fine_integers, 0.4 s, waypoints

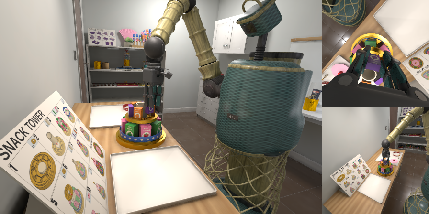R 581 -175 198, 0 1 -100, 98 21 0, 35. Camera 1007 441 400, -58 -76 -29, -80 60 5
58128,-17510,19843,-19725,-24381,-48,3470

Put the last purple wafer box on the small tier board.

58132,-17569,19642,-19719,-24421,1,3316
